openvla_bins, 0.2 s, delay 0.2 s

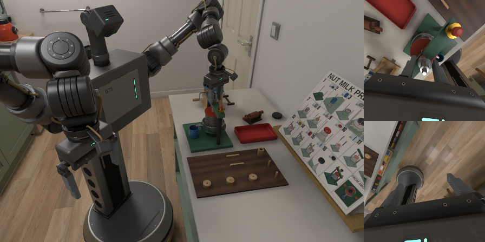R -199 127 573, 2 83 56, -53 49 -70, 110. L 152 -103 1123, 2 83 56, -81 34 -48, 42. Base. Camera 768, -2 -83 -56

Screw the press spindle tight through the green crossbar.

128 128 128 128 128 128 255 128 127 128 126 60 82 96 128 128 128
